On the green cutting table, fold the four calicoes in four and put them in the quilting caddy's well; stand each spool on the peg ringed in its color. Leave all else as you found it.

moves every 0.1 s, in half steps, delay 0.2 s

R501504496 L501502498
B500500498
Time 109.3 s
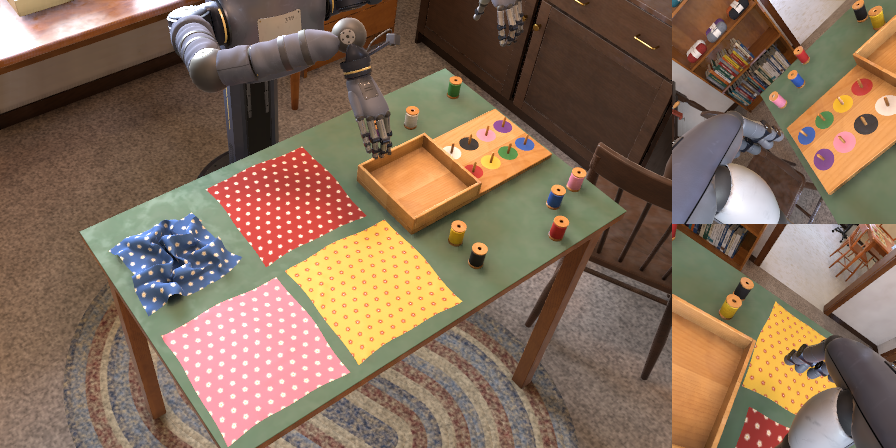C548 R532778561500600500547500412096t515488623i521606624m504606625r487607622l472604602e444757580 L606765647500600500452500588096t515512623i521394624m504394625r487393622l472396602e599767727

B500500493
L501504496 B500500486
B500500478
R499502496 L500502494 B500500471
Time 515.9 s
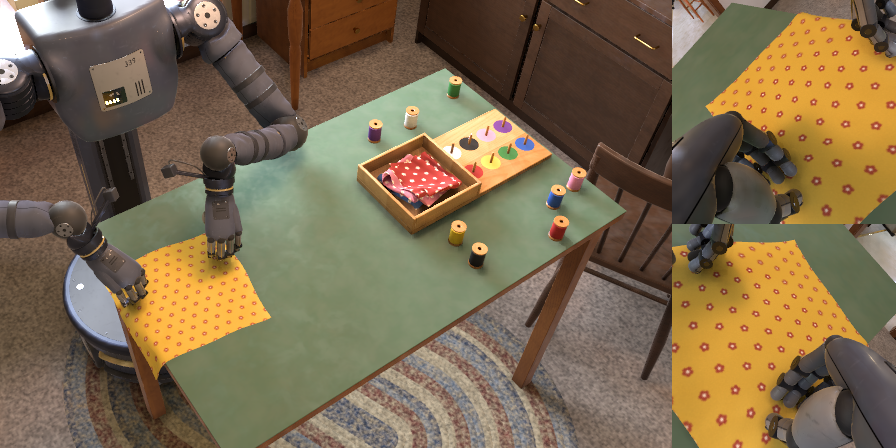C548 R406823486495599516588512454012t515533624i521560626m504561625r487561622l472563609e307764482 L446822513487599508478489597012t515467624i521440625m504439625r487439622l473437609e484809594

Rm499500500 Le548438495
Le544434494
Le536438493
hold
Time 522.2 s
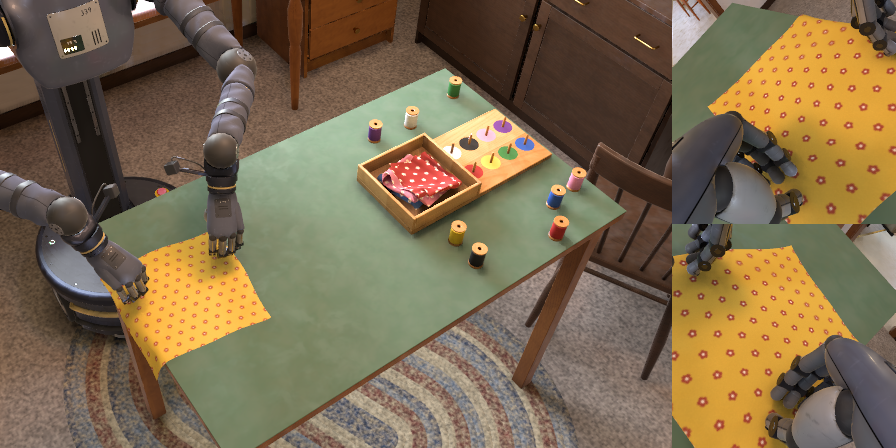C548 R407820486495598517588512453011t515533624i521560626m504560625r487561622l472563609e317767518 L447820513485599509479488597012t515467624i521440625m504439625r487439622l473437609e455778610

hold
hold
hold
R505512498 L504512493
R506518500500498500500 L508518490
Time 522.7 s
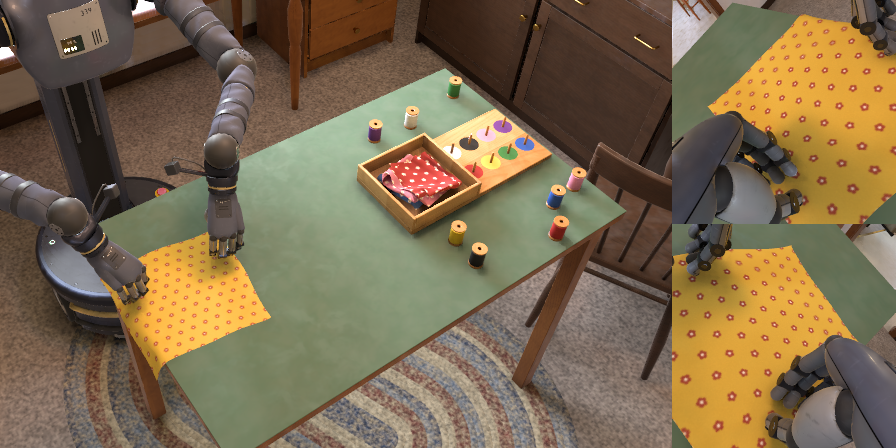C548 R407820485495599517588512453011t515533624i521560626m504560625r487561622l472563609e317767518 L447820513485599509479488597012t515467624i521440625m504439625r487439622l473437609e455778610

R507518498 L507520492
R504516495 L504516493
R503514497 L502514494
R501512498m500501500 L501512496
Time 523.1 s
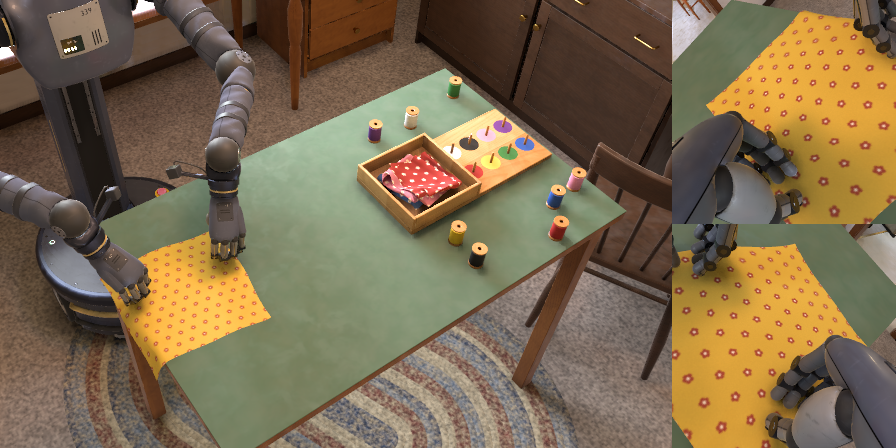C548 R408822486495599516588512454011t515533624i521560626m504560625r487561622l472563609e318768519 L448822512485598509479488597012t515467624i521440625m504439625r487439622l473437609e454778609

L501512498
R498510499 L497512501
R497510503 L496512505
R493510508m499502502 L493510508
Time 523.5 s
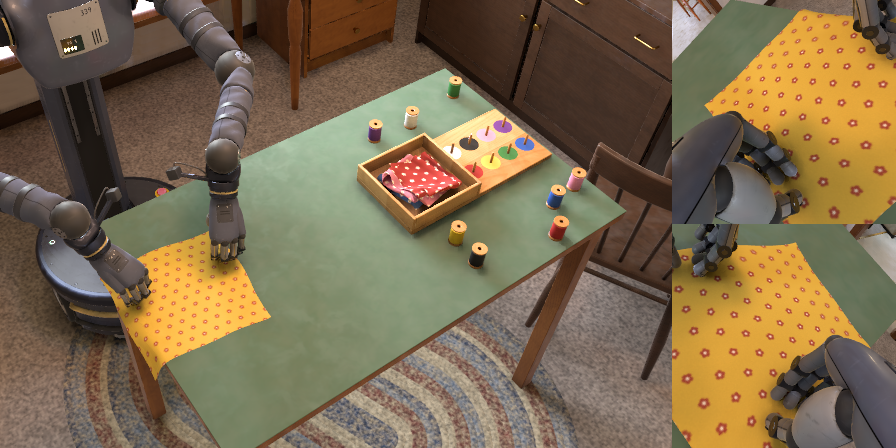C548 R408823486495599516588512454011t515533624i521560626m504559624r487561622l472563609e318769519 L448823512486599509479488597011t515467624i521440625m504441625r487439622l473437609e454779609

R490510509m499503502 L492510512
R490510511 L488510515m499498502
R487510514 L488510517
R486512516 L487510519m499497502
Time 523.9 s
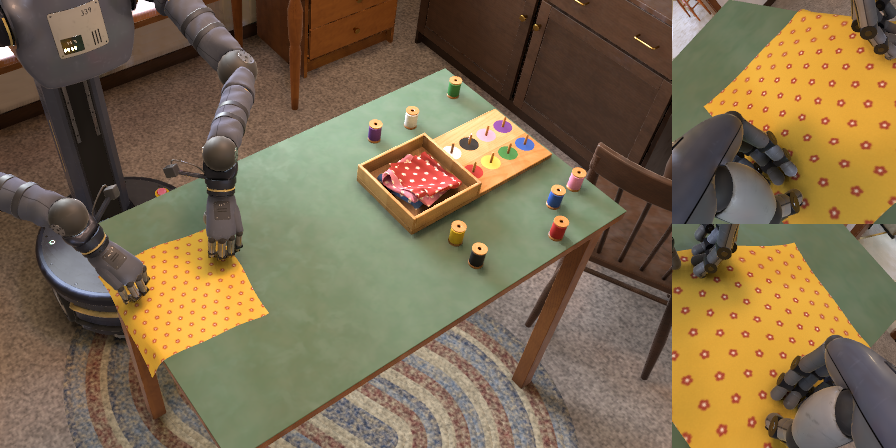C548 R406823488496599516588511454011t515533624i521560626m504559625r487561622l472563609e315769519 L446823514486599509479489597011t515467624i521440625m504441624r487439622l473437609e455780611

R484512516m500503502 L485512520
R485512518 L484512522
R485512518 L486512523m500497501
R485512518 L485512520m501497501
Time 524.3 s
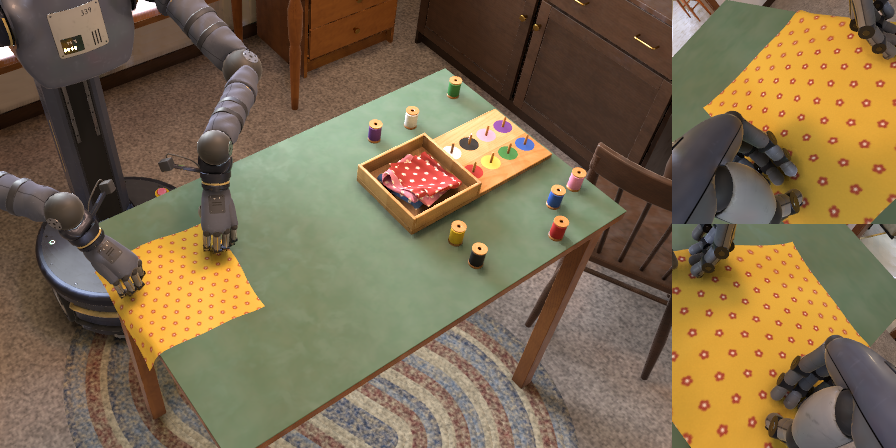C548 R404823491496599516588511454011t515533624i521560626m504560625r487561622l472563609e311769518 L443823518486599508479489597011t515467624i521440625m503440625r487439622l473437609e458782615

R483512518 L485512520
R483512518m501503502 L485512520
R483512518 L484512522
R483512518 L484512522m500499502
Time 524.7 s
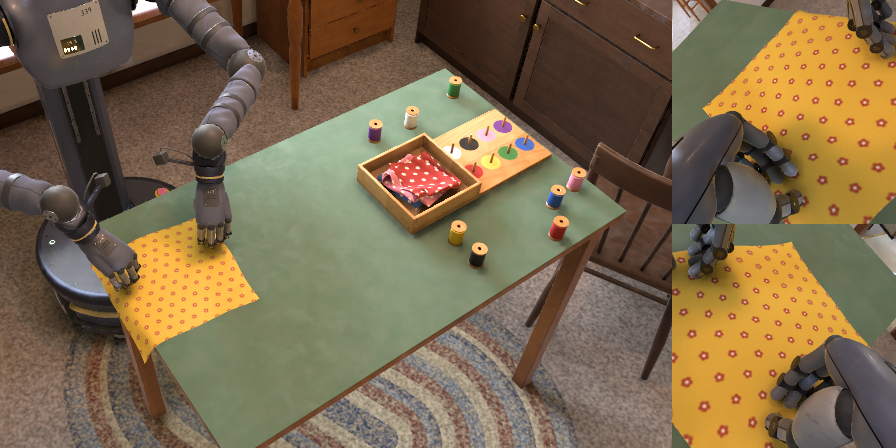C548 R400823496496599516588511454012t515533624i521560626m504560625r487561622l472563609e306769518 L439823523486599508479489597012t515467624i521440625m504439625r487439622l473437609e460784619

R485512518e466486501 L484512522
R485512518e463486502 L484512522
R485512518m499503501 L484512522
R486512516 L487512521e514502522
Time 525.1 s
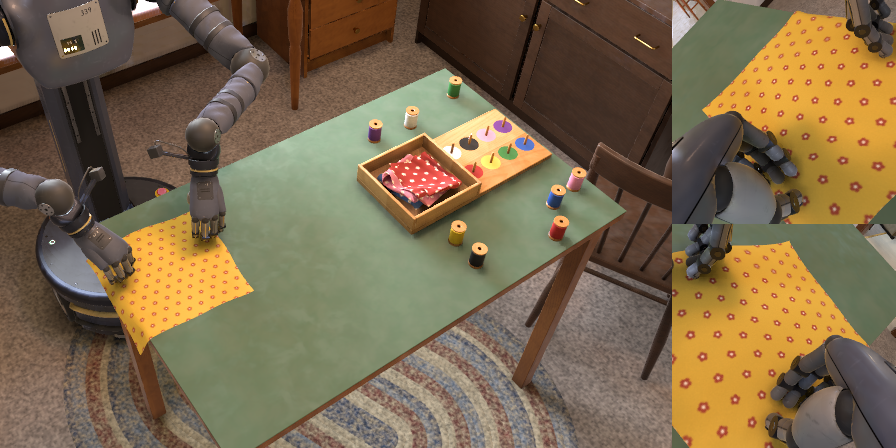C548 R397823500496599516588511454012t515533624i521560626m505560625r487561622l472563609e301768519 L435823528486599508479489597012t515467624i521440625m504440625r487439622l473437609e461786622

R490512509 L492512512e513498517
R495512502
hold
Rm500501501
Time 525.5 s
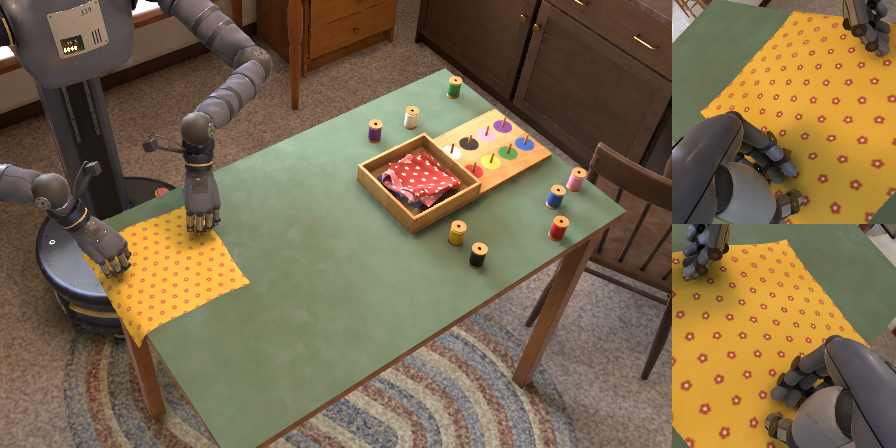C548 R394823504496599516588511454012t515533624i521560626m504561625r487561622l472563609e298767519 L432823532486599508479489597012t515467624i521440625m504440626r487439622l473437609e463786624

R498512499 L500512500m499498501
R492514506 L493516508504500501500
R485516514503502503500 L487518519m499497501
R482516517 L483516524
R483516519503500503500m500502502 L483516524m500496502
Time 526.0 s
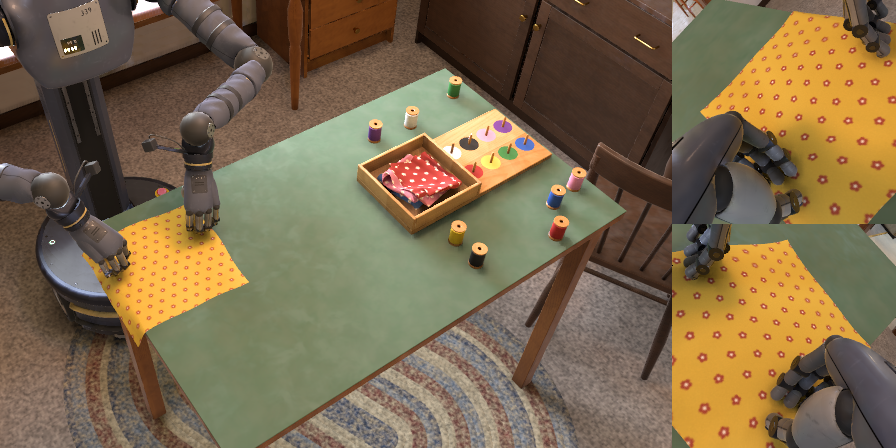C548 R394823504496599516588511454012t515533624i521560626m504560625r487561622l472563609e297767519 L432823532486599509479488597011t515467624i521440625m504440625r487439622l473437609e463786625

R483514518 L484516522
R483514518m500503503 L484516522
R483514519 L484516522
R483514519m500504503 L483516524
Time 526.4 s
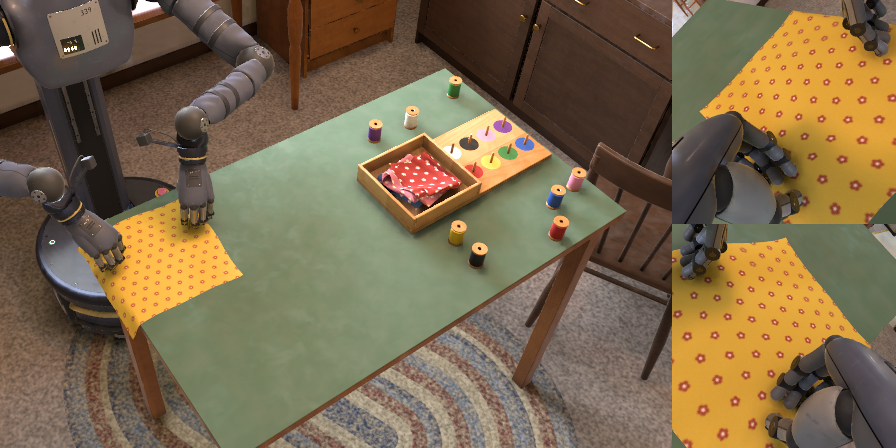C548 R390823508495599516588512454011t515533624i521560626m504559624r487561622l472563609e293767520 L428823537486599509479489597012t515467624i521440625m504440624r487439622l473437609e464788627

R483514518 L483514524m500496503
R485514518m500505503 L483514524
R483514519 L484516522m501496503
R483514519 L484516522
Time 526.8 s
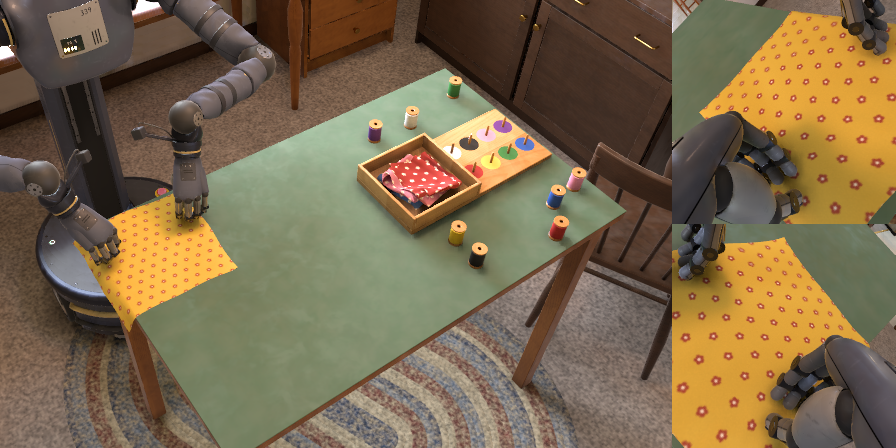C548 R387823513495599516588512454011t515533624i521560626m504559625r487561622l472563609e290767521 L424823542486599509479489597012t515467624i521440625m504440625r487439622l473437609e465789630

R485516518m499505502 L484516522
R487516514 L487516521
R487516513 L488516517
R490514511 L491516514m499497502
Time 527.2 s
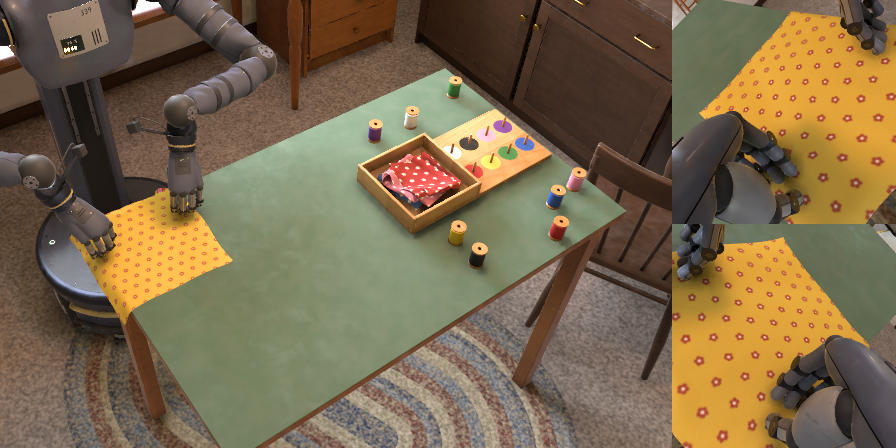C548 R384823516495599516588512454011t515533624i521560626m504560625r487561622l472563609e286767522 L421823546486599508479489597012t515467624i521440625m505439625r487439622l473437609e465790632

R490514509m500505503 L492516510
R494514506 L495516509
hold
R498516499
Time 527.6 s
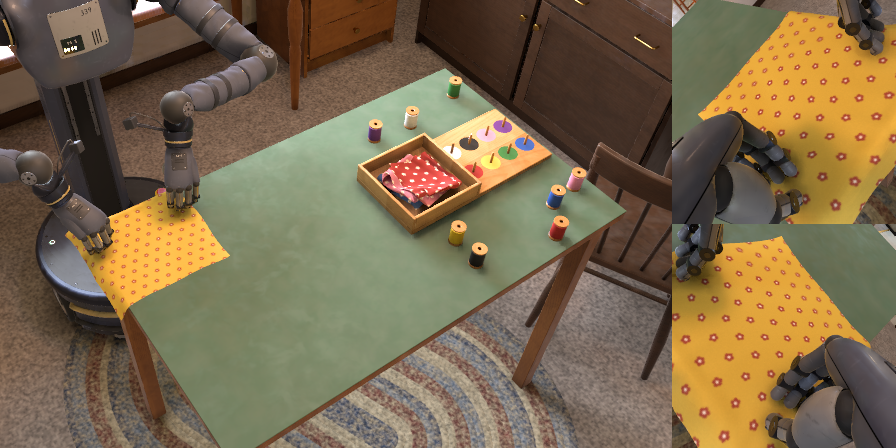C548 R382823519495599516588512454012t515533624i521560626m504560625r487561622l472563609e284767522 L419823549486599508479489597012t515467624i521440625m504439625r487439622l473437609e465791633

Rm500504502 Lm500498502
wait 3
R498510499 L501512503t500501500i500499500m500496502
R498506499 L499506502
R498502499501500503500 L500504500
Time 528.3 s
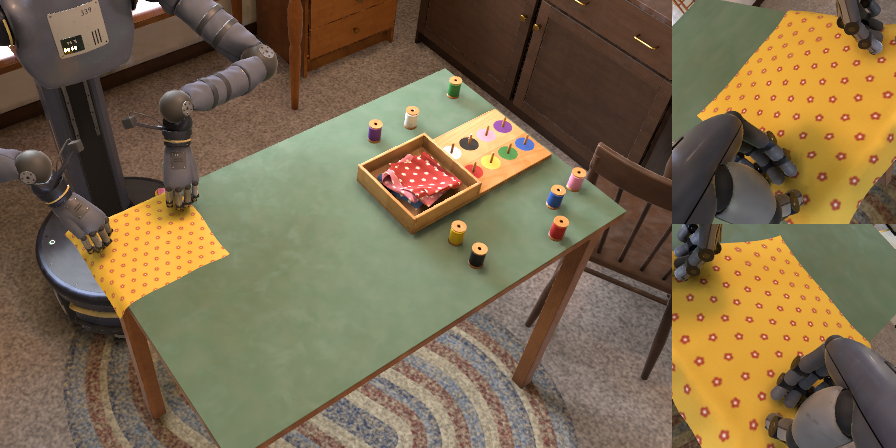C548 R382823520495599516588512454012t515533624i521560626m504561625r487561622l472563609e284767522 L418823550486599509479488597012t515467624i521440625m504440625r487439622l473437609e465791633

R500500500500500500500 L500502500
R497496501494502494500m500502501 L499498502492498497500
R495494502487504487500t500496500i500505500m501505500r500504500l500504500 L499496504484496492500t500504500i500495500m500493500r500495500l500495500
R491492508484506484500t500487501i500513500m500510499r500509500l500510500 L497494509480496491500t500513500i500487500m500488498r500488500l501490500
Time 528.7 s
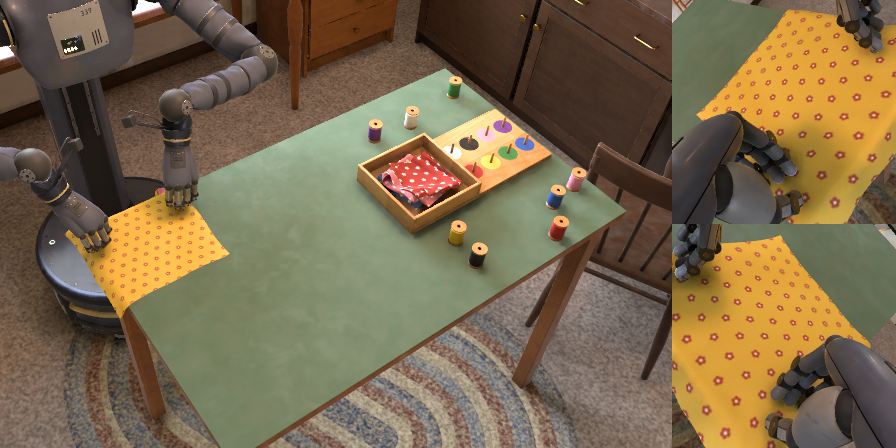C548 R381822520495599516588512453013t515533624i521560626m504564627r487561622l472563609e283766522 L418822550486599509479488597014t515468624i521439625m504437627r487439622l473437609e465791633

R488494511485506482500t500480500i500520500m500514498r500515500l500517500 L494494513478494490500t500520500i500480500m500487498r500482500l499481500e510504527
R485496512485506482500t500476500i500522500m500518499r500520500l500522500 L492496516478494490500t500523500i500478500m500484499r500478500l499480500
R483496511485506482500i500516499m500515499 L492498516480494491500m500485500l500486500
R483498513483506482500i500508500r500512500l501508499 L492500516480494491500m500490500r500491500
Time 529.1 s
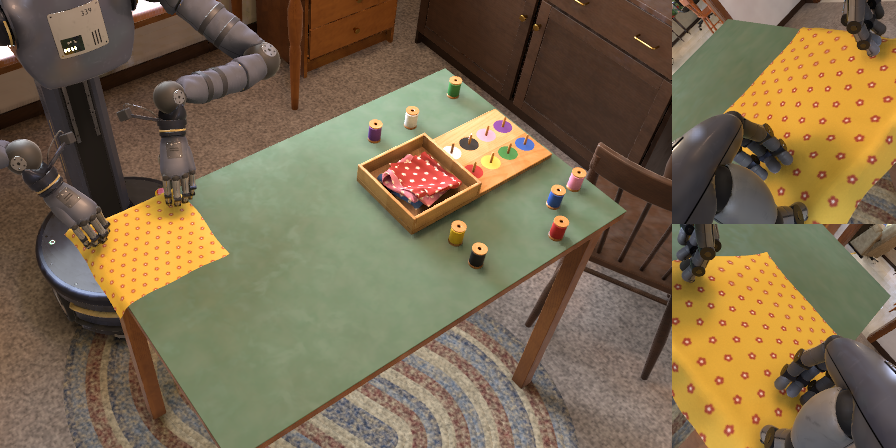C548 R379820521506600506586498450036t515522625i521572626m504573626r487570622l472573610e277767525 L417820552492600495475503597037t515479624i521427625m504426625r487428622l473426610e467792638

R484502516483506482500i500503500l501502499 L490502518478496490500l501497499
R484504516485506482500 L489502520478496490500
R483504513485506482500 L492504518478494490500
R483506513485506482500l499503499 L490506518479494488500
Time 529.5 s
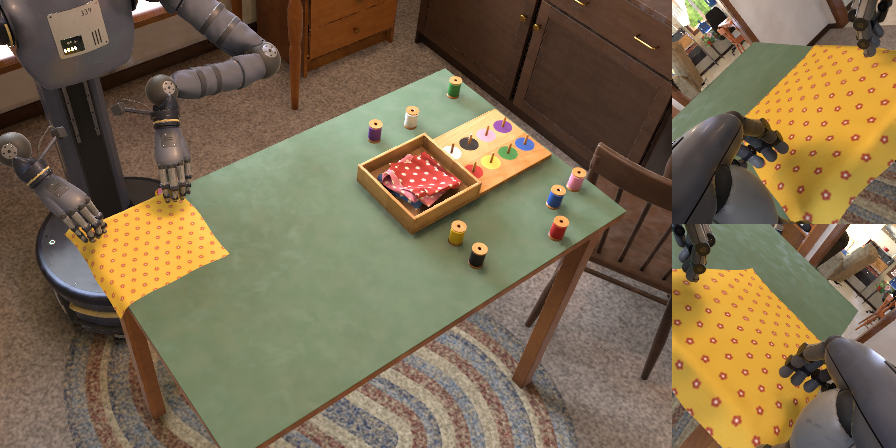C548 R376819525521597492582478447068t515505624i521588626m504588625r487588622l473588609e268768530 L415819556501597477472522593068t515495624i521412625m504412625r487412622l473412609e467795643

R484508516483506482500 L490508518479494488500l499497499
R484510516482506483500 L490510518480494491500
R485510514482506483500 L490512518480496491500
R485510512485506482500 L490512516478496490500
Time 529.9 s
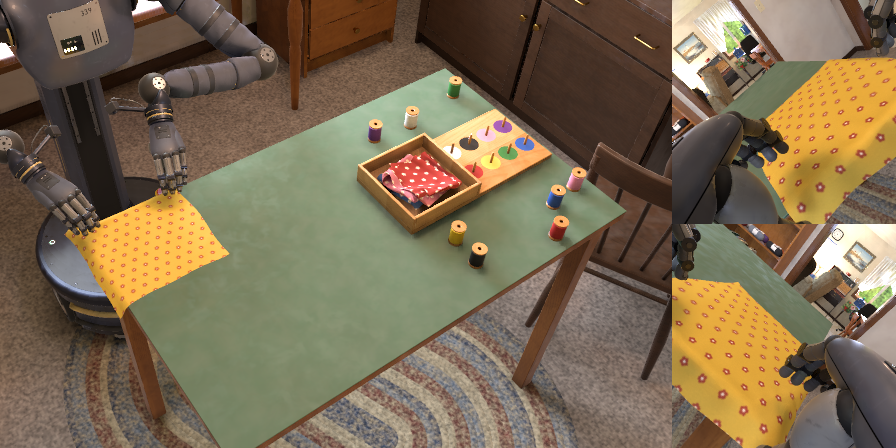C548 R372819528534592480575461447068t515505624i521588626m504588625r487589622l473588610e261769535 L413819559509592462470539587068t515495624i521412625m504412625r487412622l473412610e465801648

R485512514485506482500 L490514516478494490500e483526524
R487516514483506482500 L488516515478494490500e482526521
R487516513483506482500e487508514 L488518515479494488500
R487518513482506483500 L491520514479494488500
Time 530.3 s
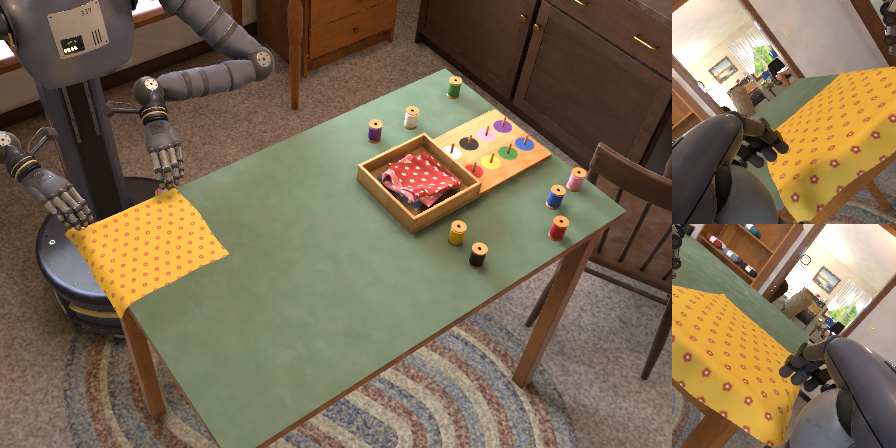C548 R369821531544584468567445449068t515505624i521588626m504588625r487589622l473588610e257772539 L411821563517584448471555578068t515495624i521412625m504412625r487412622l473412609e462806653

R490520511482506483500 L491520514478494490500
R490522511483506482500 L492522512478496490500
R490522511485506482500 L492524510478496490500
R490524509484506484500 L493526508478494490500
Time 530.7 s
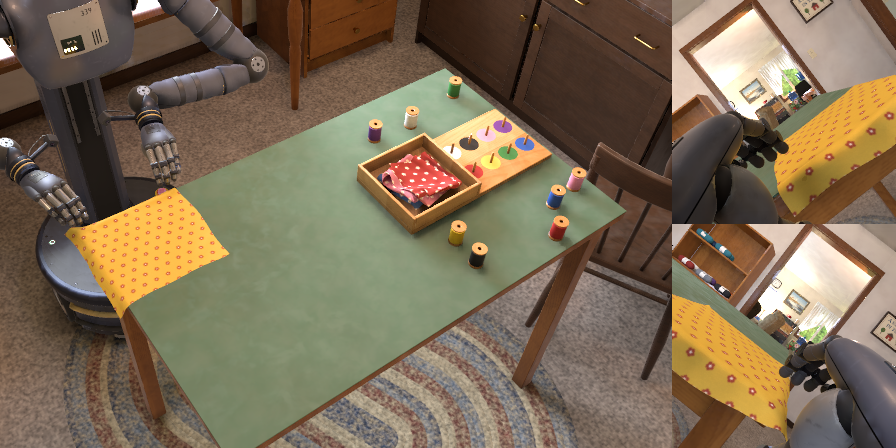C548 R366824533553572456556431455068t515505624i521588626m504588625r487589622l473588610e256776541 L409824566526573436472569567068t515495624i521412625m504412625r487412622l473412609e458811658

R495526509482506483500 L494526506479494488500
R498526506483506482500 L495524502479494488500e480518504
R501524503483506482500 L499524497480494491500
R503522499485506482500 L500522494480494491500
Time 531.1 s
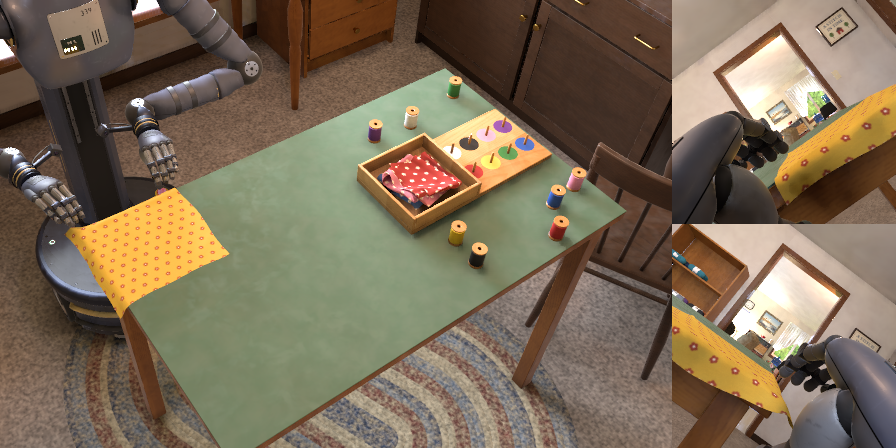C548 R364827535559559445545419461068t515505624i521588626m504588625r487589622l473588610e258783544 L408828567534559427476581554068t515495624i521412625m504412625r487412622l473412609e453815661

R505522498485506482500 L500520494478496490500
R506520496484506484500 L500518494478496490500
R508516496484504484500 L500516494480496491500
R505510498491502490500 L501510496487496494500
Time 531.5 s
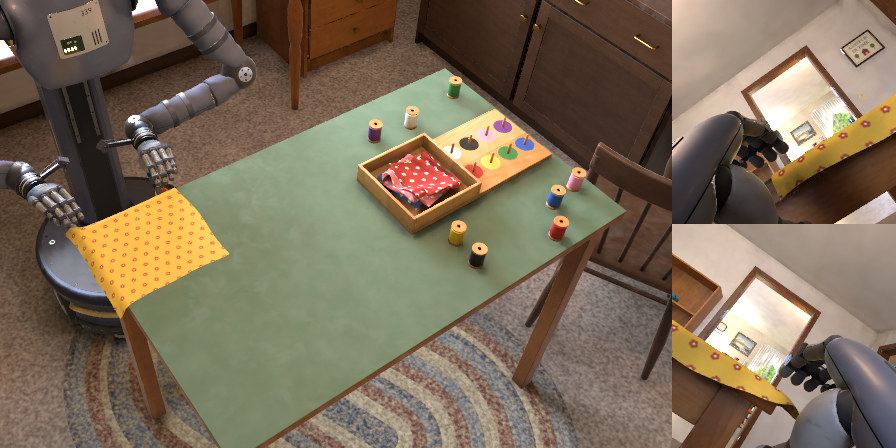C548 R365831535564543437531410470068t515505624i521588626m504588625r487589622l473588610e262792546 L407831566541544420480590539068t515495624i521412625m504412625r487412622l473412609e449818660

R503506499497502497500
hold
L501504496
L501504496
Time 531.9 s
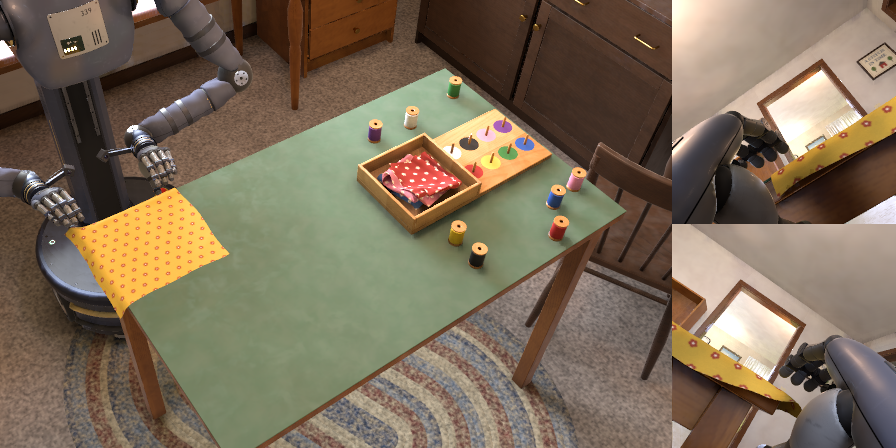C548 R365832535565536433525407475068t515505624i521588626m504588625r487589622l473588610e265797547 L408832566544536418483593532068t515495624i521412625m504412625r487412622l473412609e447820659

hold
R503504497 L503504497
L504504495
R503504497
hold
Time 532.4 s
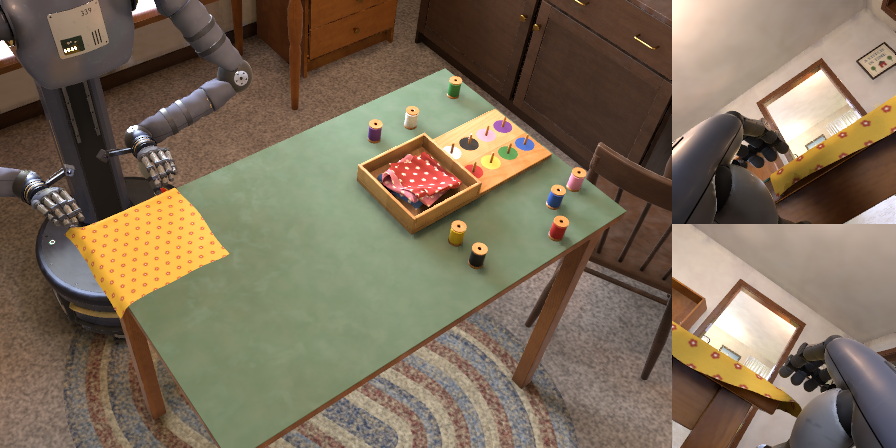C548 R366832535565536433525407475068t515505624i521588626m504588625r487589622l473588610e265797547 L408832566544536418483593532068t515495624i521412625m504412625r487412622l473412609e447820659

L501504498
hold
R506502496 L504502493
R513500487499498497500 L510500484498500499500
R518500479e507498492 L517500476496500499500
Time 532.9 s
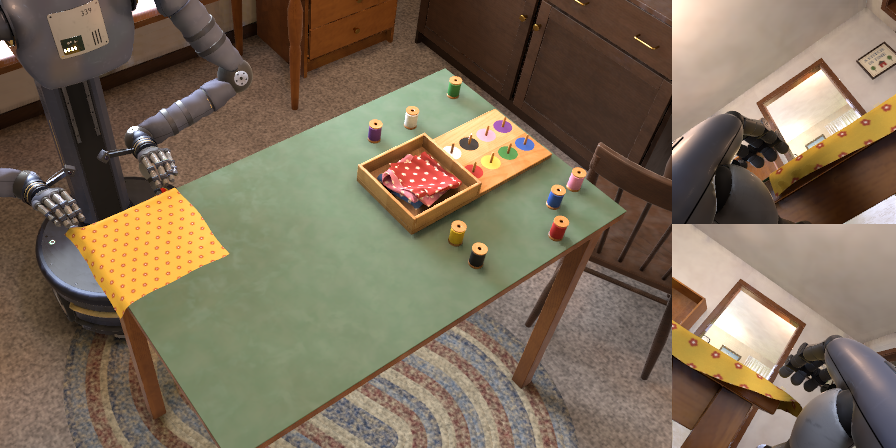C548 R366832534565536433525407475068t515505624i521588626m504588625r487589622l473588610e265798547 L408832565544536418483593532068t515495624i521412625m504412625r487412622l473412609e447820659

R522502472499500497500e510498491 L520502471
R522502472 L520504471
R520502473 L520502473
R513498481 L515500480
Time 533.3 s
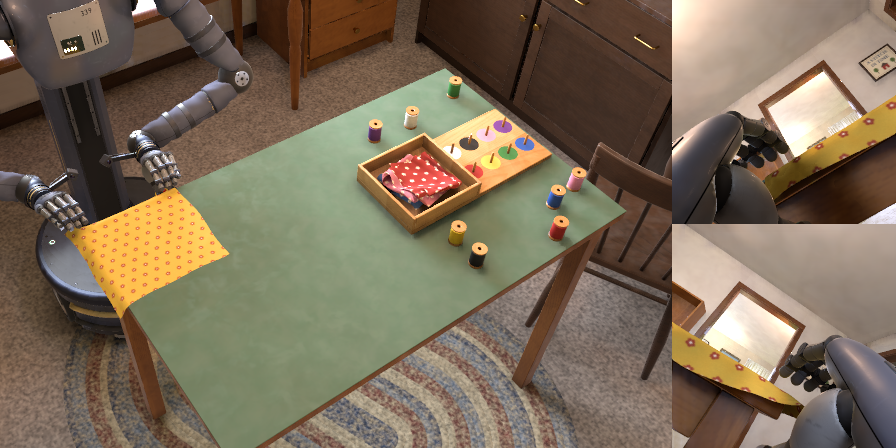C548 R369831531566534433524406476068t515505624i521588626m504588625r487589622l473588610e267798546 L411831561544534417484594530068t515495624i521412625m504412625r487412622l473412609e447819657

R505496491 L505496491
R500496500t500503500m500499500r500498500l500501500 L500496500t500496500i500503500m500501500r500502500l499500500
R499494502t500510500i500496500m500497500 L499494502t501490500i500506500m500502500
R499494502t500505500m500495500r500496500l500498500 L499494502t500498500i500502500m500501500r500504500l500502500e506496502
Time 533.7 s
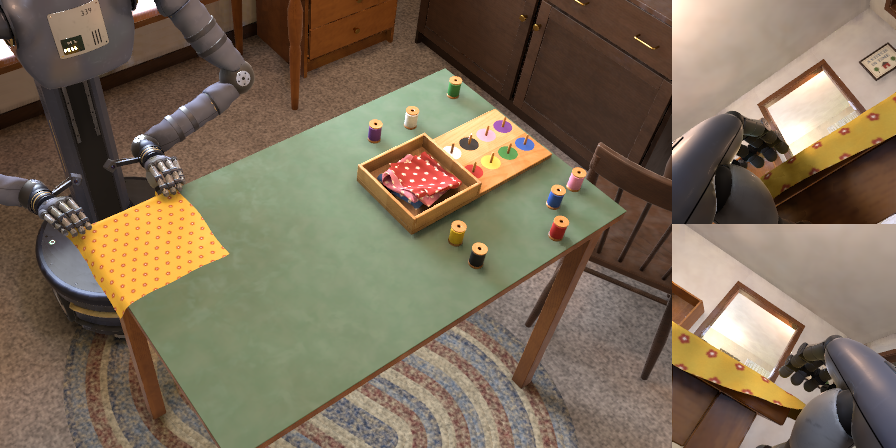C548 R372830527566534433523406476068t515505624i521588626m504588625r487589622l473588610e269798545 L414831557544534417484594530068t515495624i521412625m504412625r487412622l473412609e448818655

R499496502i500496500 L499496502t500493500i500505500m500504500l500501499
R500496500t500501500i500496500m500495500r500495500l500497500 L499496502t500498500i500503500l500498499
R500494500t500505500i500498500m500499500l499497499 L499494502t500498500m500505500r500504500l499497498
R500492500t500502500i500497500m500497500l499499500 L500494500t500498500i500503500m500505500r500505500l499502498
